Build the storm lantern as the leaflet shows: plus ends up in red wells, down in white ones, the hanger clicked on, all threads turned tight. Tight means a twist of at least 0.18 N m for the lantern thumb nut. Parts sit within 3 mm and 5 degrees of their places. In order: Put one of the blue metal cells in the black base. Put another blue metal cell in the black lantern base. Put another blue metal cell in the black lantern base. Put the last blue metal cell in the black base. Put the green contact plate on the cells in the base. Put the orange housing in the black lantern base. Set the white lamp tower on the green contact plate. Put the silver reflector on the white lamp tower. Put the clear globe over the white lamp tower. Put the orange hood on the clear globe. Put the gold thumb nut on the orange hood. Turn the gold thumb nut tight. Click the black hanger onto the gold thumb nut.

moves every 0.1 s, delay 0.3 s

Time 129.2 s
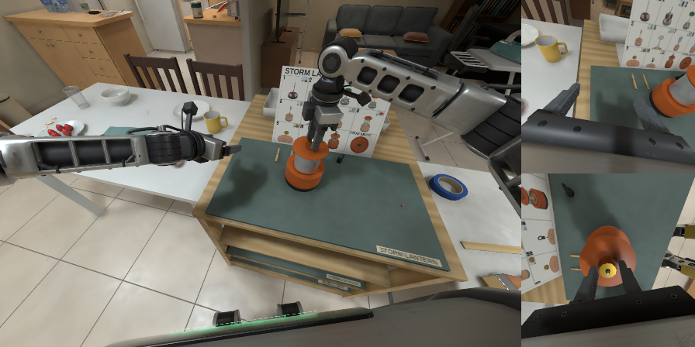C551 R539585351500600501529501404038e594539305 L473590358537557574589500455097e393537283 E494551

R500499500500446499500
R500500500500446499500
R500500500500446500500
R500500500500446500500
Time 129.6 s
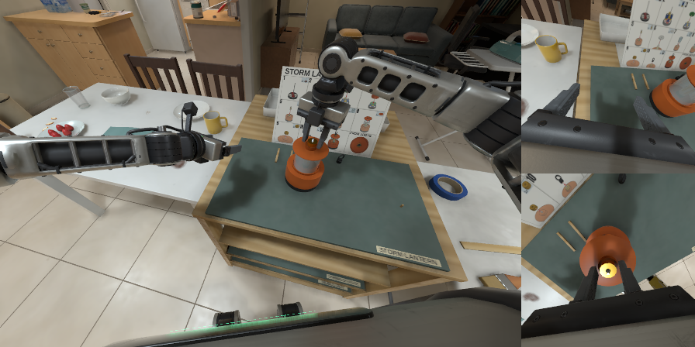C551 R539585351500600500589500455038e594538305 L473591358537557574589500455097e393537283 E494551

R500500500500445500500e501496500
R500500500500457500500
R500500500500480500500
hold
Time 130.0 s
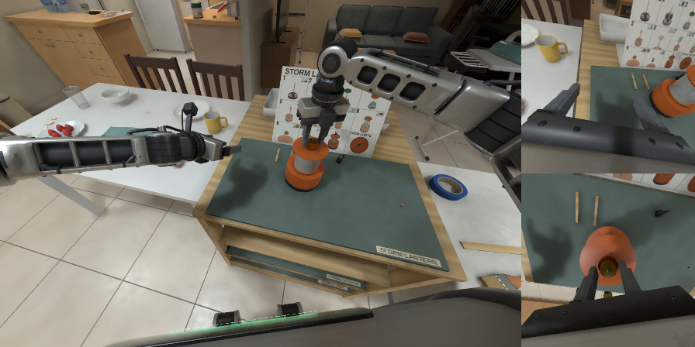C551 R539585351501600501594499535038e594537305 L473591358537557574589500455097e393537283 E494551

R500500500
R500500500500500500462
hold
hold
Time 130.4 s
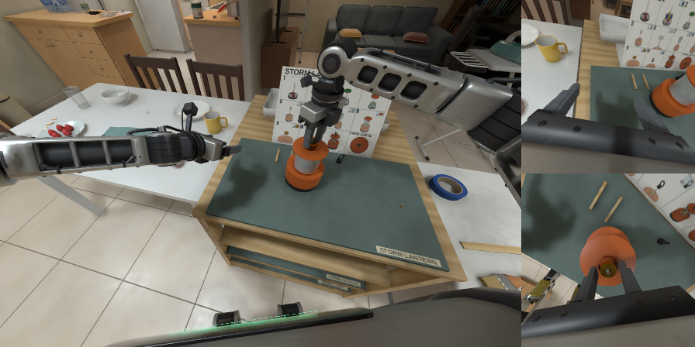C551 R539585351501600501580499559038e594537305 L473591358537557574589500455097e393537283 E494551

hold
R500500500500512500500
R500500500500534500500
R500500500500549501500
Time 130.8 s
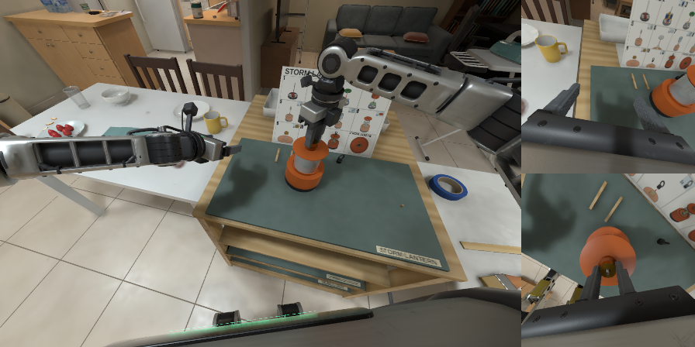C551 R539585351501600501580499560027e594537305 L473591358537557574589500455097e393537283 E494551

R500500500500554501500e500501500
R500500500500554500500
R500500500500554500500
R500500500500555500500
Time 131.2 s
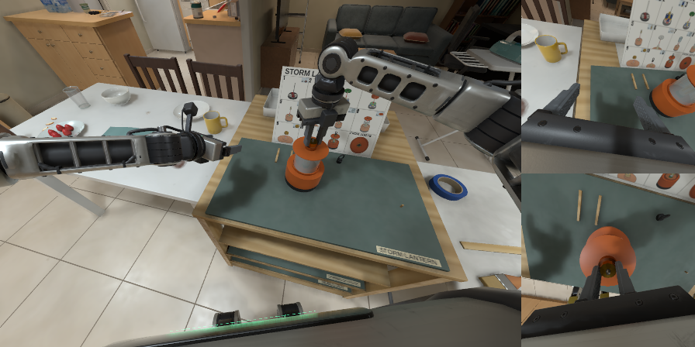C551 R539585351500600501600500500027e594538305 L473591358537557574589500455097e393537283 E494551

R500500500500555500500e500500500
R500501500500554500500
R500501500500554500500
R500501500500554500500
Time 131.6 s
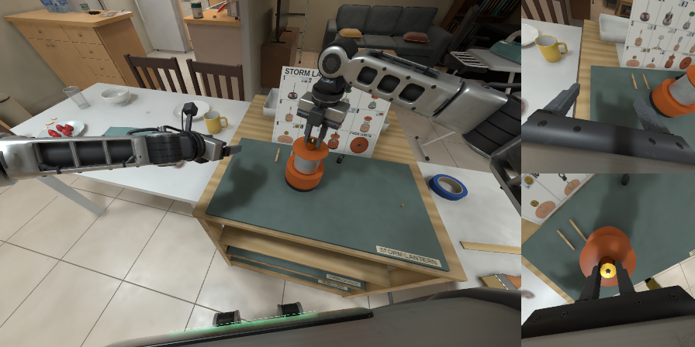C551 R539585351500600501568500427027e594538305 L473591358537557574589500455097e393537283 E494551

R500501500500555500500
R500501500500555500500
R500501500500554500500e500501500
R500501500501554500500
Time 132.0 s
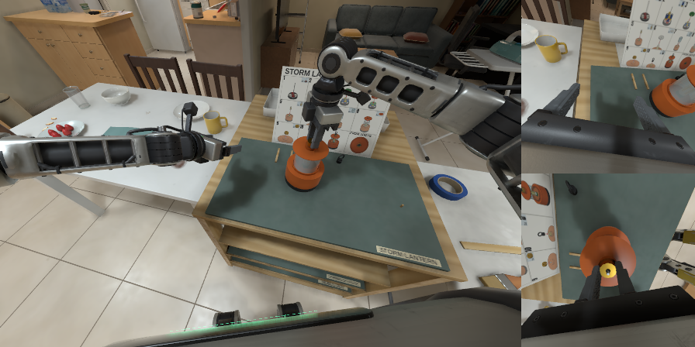C551 R539585351501600500494500400027e593540305 L473591358537557574589500455097e393537283 E494551

R500501500501554500500
R500501500500554501500
R500501500500555501500
R500501500500555500500e499502500
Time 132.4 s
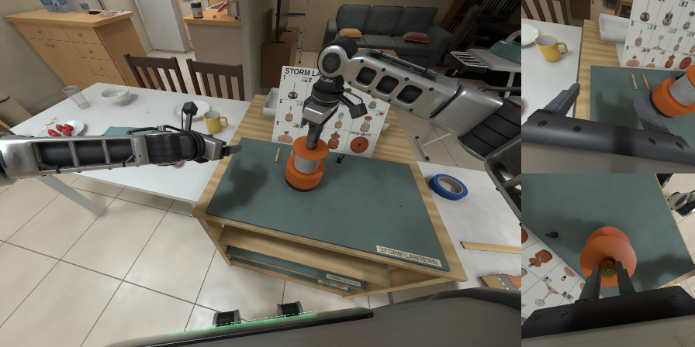C551 R539585351501600501423501436027e593541305 L473590358537557574589500455097e393537283 E494551

R500501500500554500500
R500501500500554500500
R500501500500555500500
R500501500500555500500e499503500
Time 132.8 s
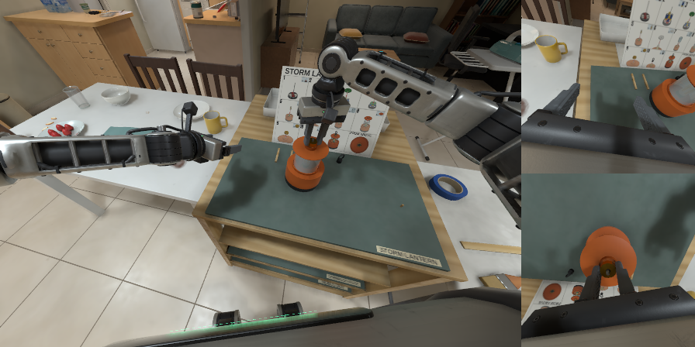C551 R539585351500600501401500513027e593542305 L473591358537557574589500455097e393537283 E494551

R500501500500554500500
R500501500500554500500
R500501500500554500500
R500501500501554500500
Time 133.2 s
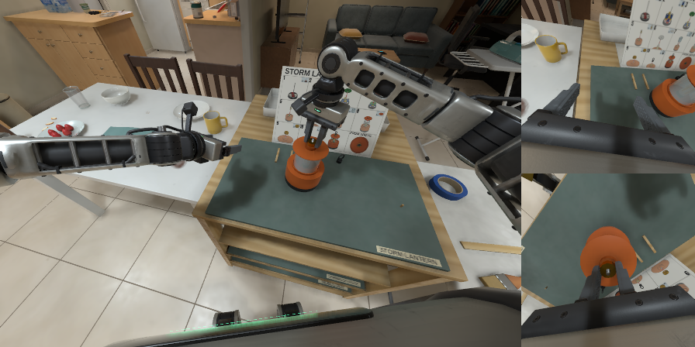C551 R539585351501600500441500581027e592544305 L473591358537557574589500455097e393537283 E494551

R500501500501555500500e500503499
R500501500500543500500
R500501500500520501500
R500501500500505500500
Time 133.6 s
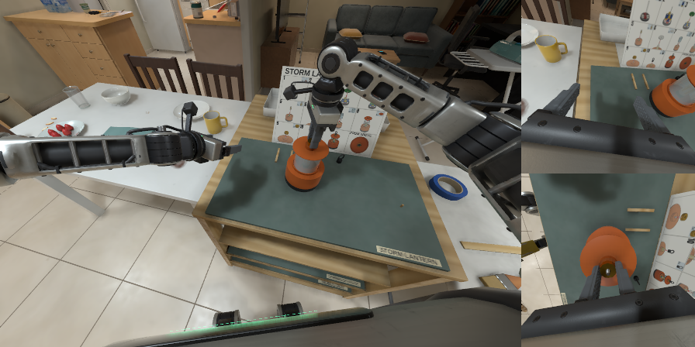C551 R539585351501600501519499598027e592546305 L473591358537557574589500455097e393537283 E494551

hold
hold
R500501500500499500512
hold
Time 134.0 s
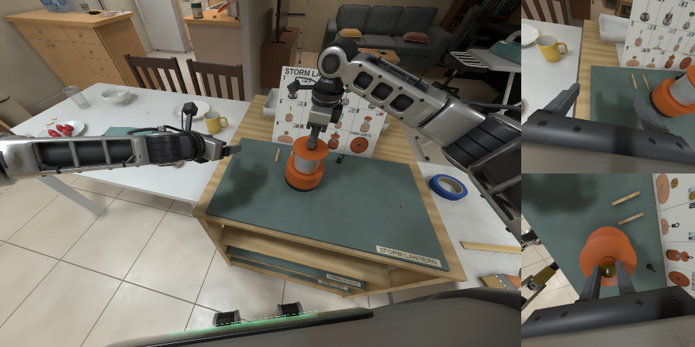C551 R539586351501600500537499593027e591547305 L473591358537557574589500455097e393537283 E494551

hold
hold
R500499500500488500500
R500499500500466500500
R500500500500451500500
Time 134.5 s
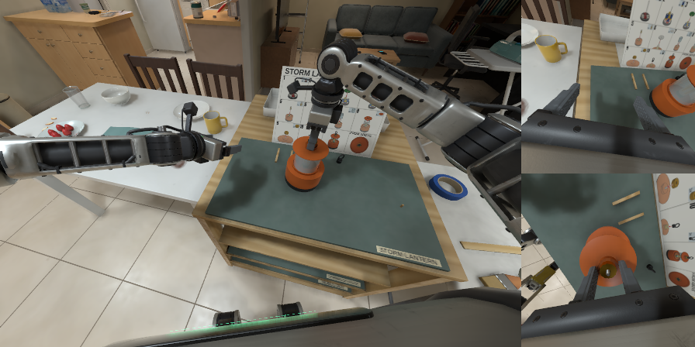C551 R539586351501600500536499593039e591547305 L473591358537557574589500455097e393537283 E494551

R500500500500446500500
R500500500500446500500e503493500
R500500500500446500500
R500500500500446500500
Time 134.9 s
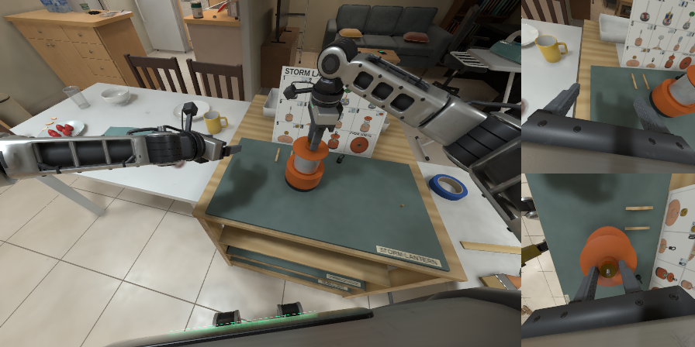C551 R539586351501600501484500599039e592546305 L473591358537557574589500455097e393537283 E494551

R500500500500446500500
R500499501500445500500
R500499500500445500500
R500500500500446499500e501494501
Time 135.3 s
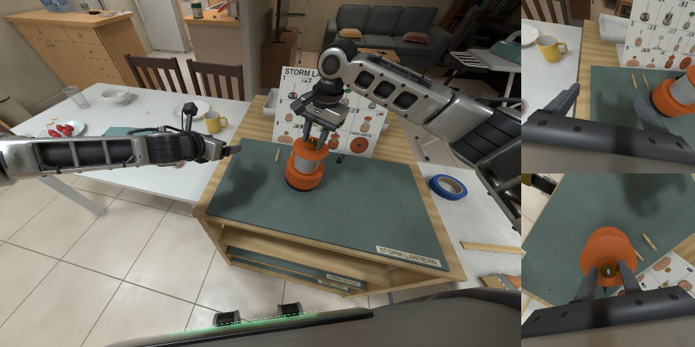C551 R539586351500600501417500556039e593544305 L473591358537557574589500455097e393537283 E494551

R500501500500446499500
R500500500500446500500
R500500500500446500500
R500500500500445500500
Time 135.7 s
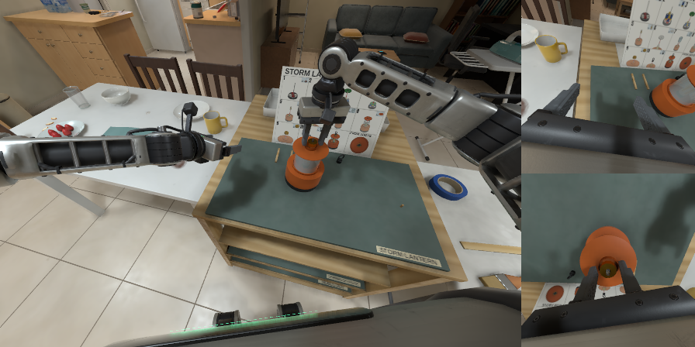C551 R539586351501600501403501477039e593542305 L473591358537557574589500455097e393537283 E494551

R500500500500445499500e500495501
R500500500500446499500
R500500500500446500500
R500500500500446500500
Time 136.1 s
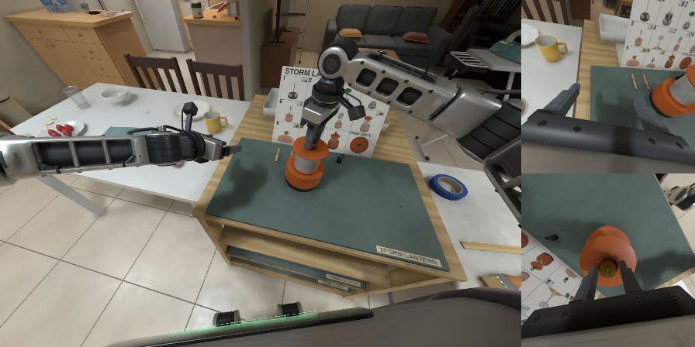C551 R539586351500600501450501413039e594540305 L473591358537557574589500455097e393537283 E494551

R500500500500446500500
R500500500500445499500e500495501
R501500500500445499500
R500499500500446500500
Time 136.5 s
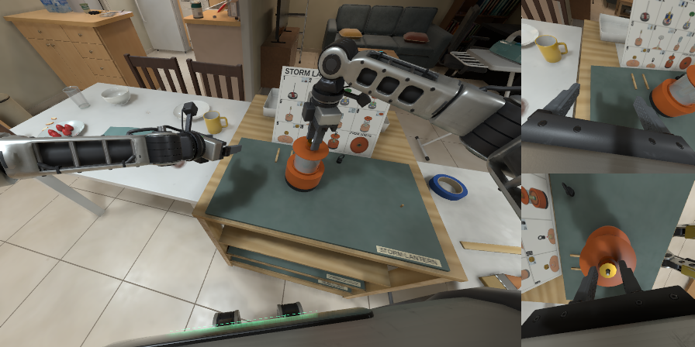C551 R539586351500600501529501404039e594540305 L473591358537557574589500455097e393537283 E494551

R500500500500446500500
R500500500500446500500
R500500500500446500500e500495501
R500500500500445500500
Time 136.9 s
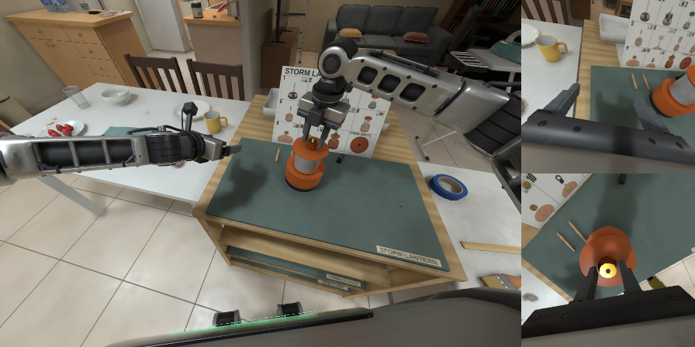C551 R539585351500600501590500456039e594538305 L473591358537557574589500455097e393537283 E494551

R500500500500445500500
R500500500500458500500
R500500500500480500500
hold
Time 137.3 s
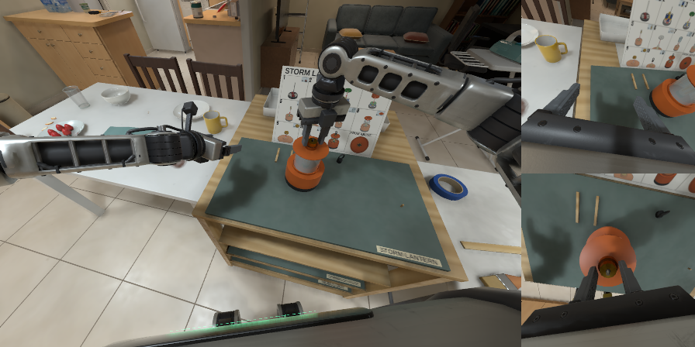C551 R539585351500600501593500536039e594537305 L473590358537557574589500455097e393537283 E494551

hold
R500500500500500500462
hold
hold
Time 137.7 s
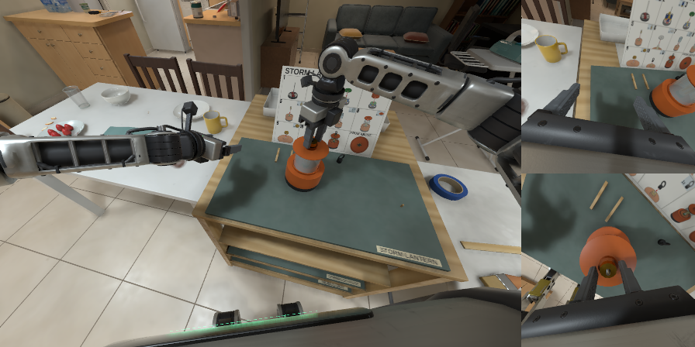C551 R539585351500600501580500560039e594537305 L473590358537557574589500455097e393537283 E494551

hold
R500500500500513500500
R500500500500534500500
R500500500500549500500e500499500
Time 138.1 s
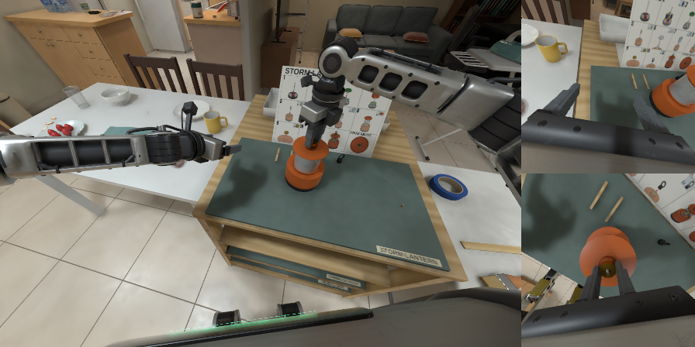C551 R539585351500600501580500560027e594537305 L473590358537557574589500455097e393537283 E494551

R500500500500554500500
R500500500500554500500
R500500500500554500500
R500500500500554500500
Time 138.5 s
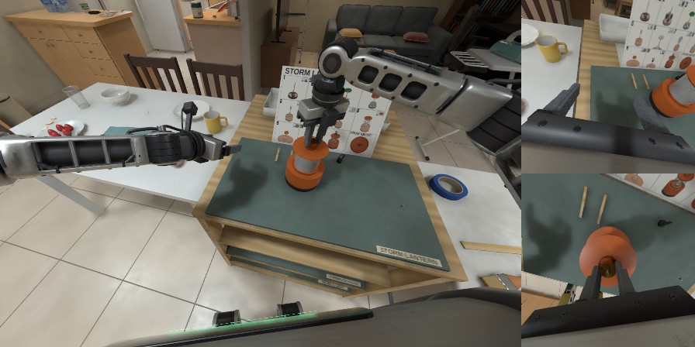C551 R539586351500600501599500511027e594537305 L473591358537557574589500455097e393537283 E494551

R500500500500555500500e500500500
R500500500500555500500
R500500500500554500500
R500500500500554500500
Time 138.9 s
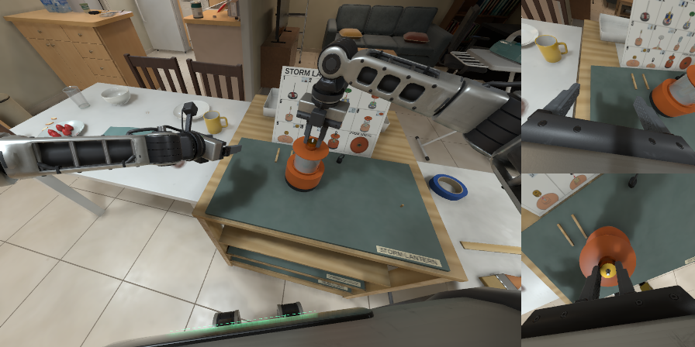C551 R539586351500600501576500435027e594538305 L473591358537557574589500455097e393537283 E494551

R500500500500554500500
R500500500501555500500
R500500500501555500500e501501499
R500500500500554500500
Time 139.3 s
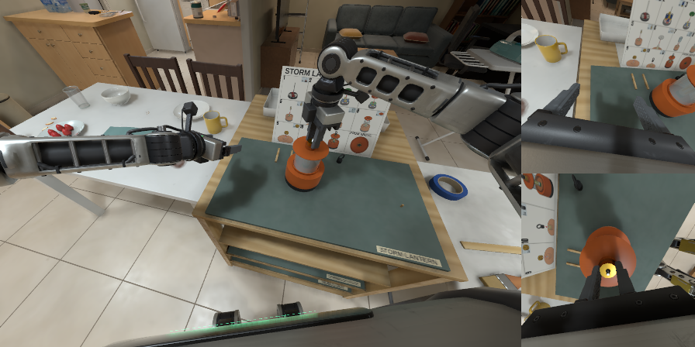C551 R539586351501600500505500400027e593540305 L473591358537557574589500455097e393537283 E494551

R500500500500554500500
R500500500501554500500
R500500500501554500500
R500500500500555500500e499503500
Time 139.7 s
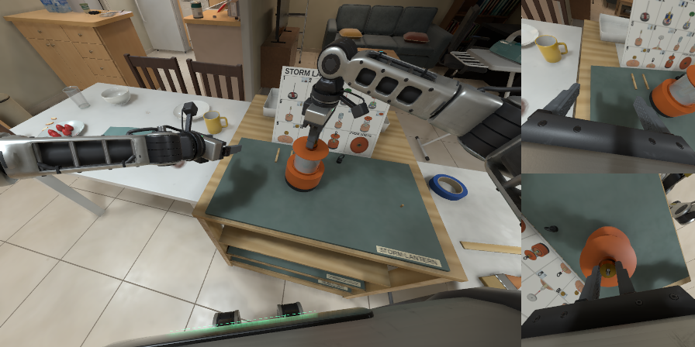C551 R539586351501600500430501428027e593541305 L473591358537557574589500455097e393537283 E494551

R500500500500555501500
R500500500500554500500
R500500500500554500500e499503500
R500500500501555500500
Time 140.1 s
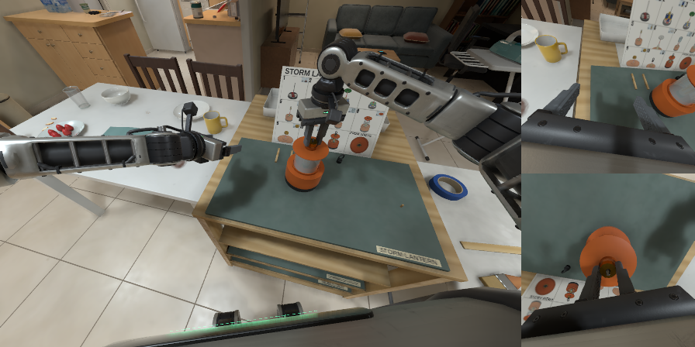C551 R539586351501600500400501502027e593543305 L473591358537557574589500455097e393537283 E494551

R500501500501555500500
R500501500500554501500
R500501500500554501500e501501499
R500501500500554500500
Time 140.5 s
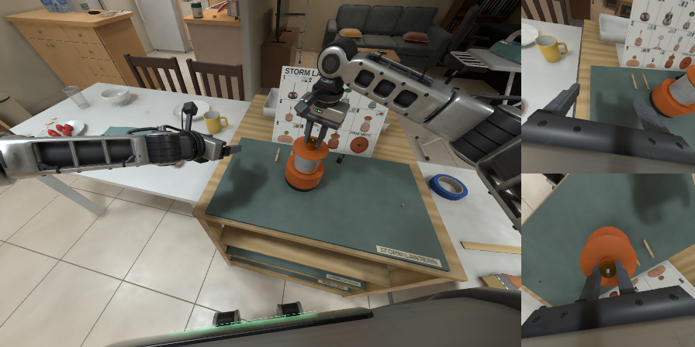C551 R539586351501600501433500574027e592544305 L473590358537557574589500455097e393537283 E494551

R500501500500554500500
R500501500501542500500
R500501500501521500500
hold
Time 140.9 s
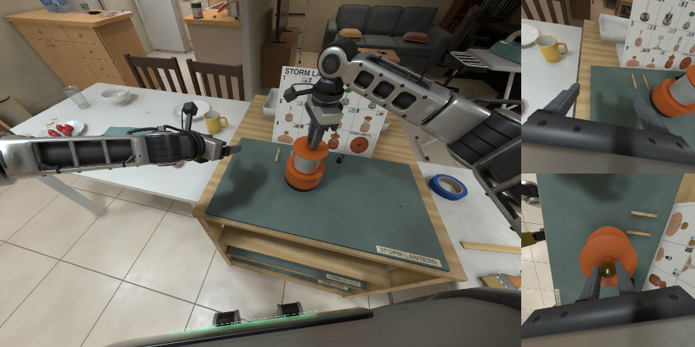C551 R539586351500600500508500600027e592546305 L473591358537557574589500455097e393537283 E494551

hold
R500501500500500500512
hold
hold
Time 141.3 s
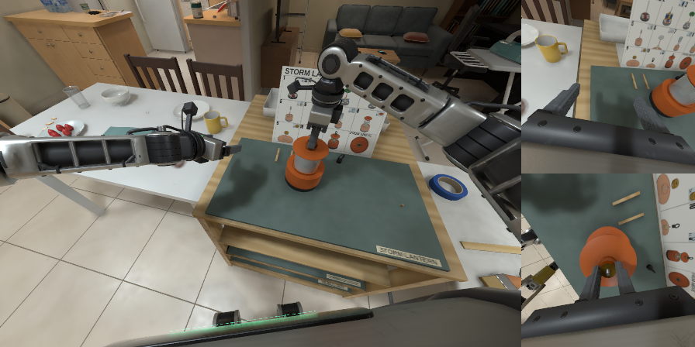C551 R539586351500600501536499593027e592547305 L473591358537557574589500455097e393537283 E494551

hold
R500499500500496500500
R500499500500477500500
R500500500500457500500
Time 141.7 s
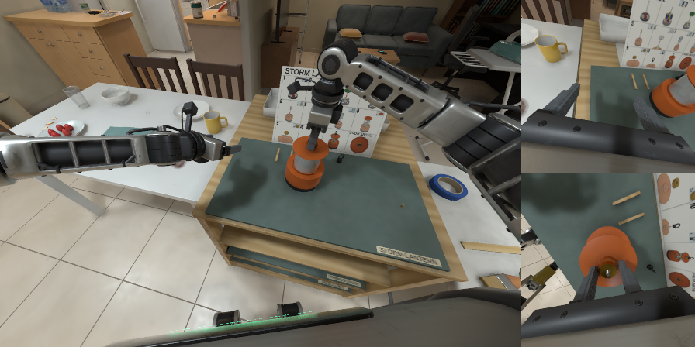C551 R539586351500600500536499593039e592547305 L473591358537557574589500455097e393537283 E494551

R500500500500448500500
R500499501500446500500
R500499501500445500500e502492501
R500500500500445500500
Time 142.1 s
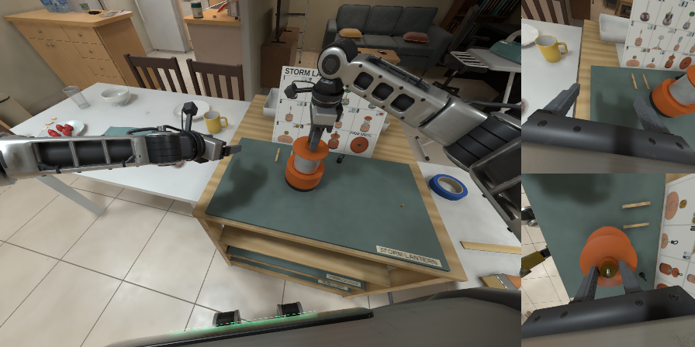C551 R539586351500600500494500600039e592546305 L473591358537557574589500455097e393537283 E494551

R500500500500446500500
R500500500500446500500
R500500500500446500500
R500500499500446500500
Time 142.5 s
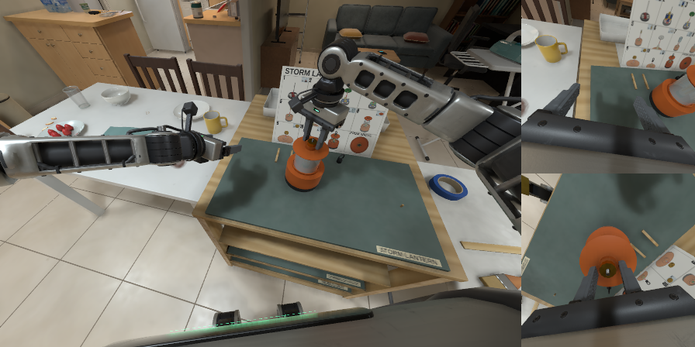C551 R539586351500600500423500563039e593543305 L473591358537557574589500455097e393537283 E494551

R500500500500446499500e501493501
R500500500500445499500
R500500500500445500500
R500500500500446500500
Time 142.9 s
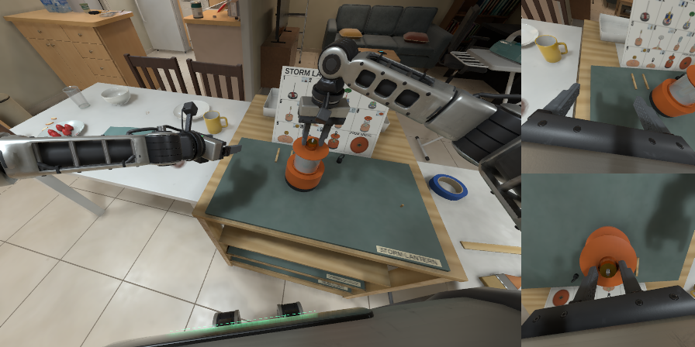C551 R539586351500600501401500487039e593542305 L473591358537557574589500455097e393537283 E494551

R500500500500446500500
R500500500500446500500
R500500500500446500500e502494500
R500499500500446499500
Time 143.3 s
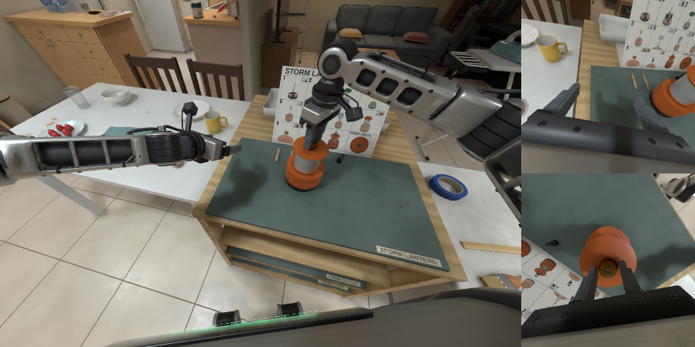C551 R539586351500600501442501419039e594541305 L473591358537557574589500455097e393537283 E494551

R500499500500446499500
R500500500500445500500
R500501500500445500500
R500500500500446500500
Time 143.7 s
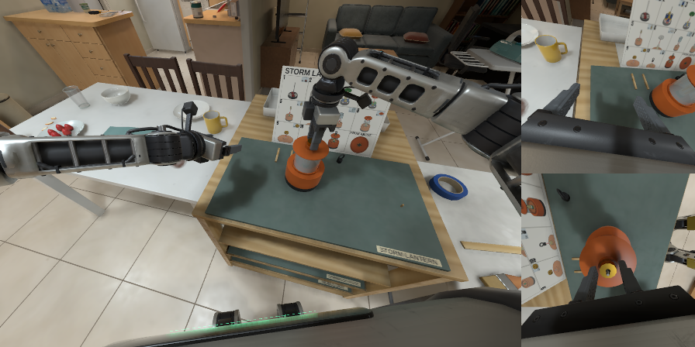C551 R539585351501600501519501402039e594538305 L473590358537557574589500455097e393537283 E494551

R500500500500446500500e500494501
R500500500500446500500
R500500500500446500500
R500500500500446500500
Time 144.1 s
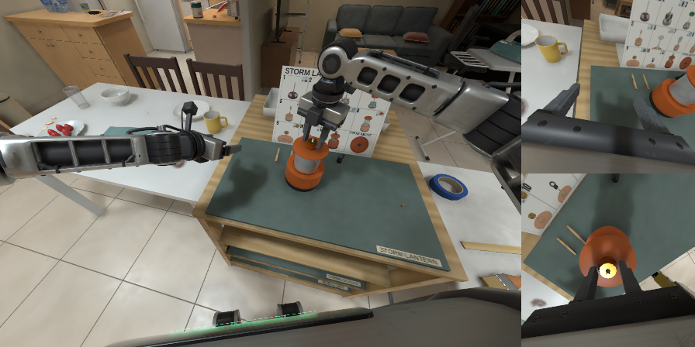C551 R539585351500600501585500447039e594537305 L473590358537557574589500455097e393537283 E494551

R500499500500445500500
R500499500500449500500
R500500500500468500500
hold
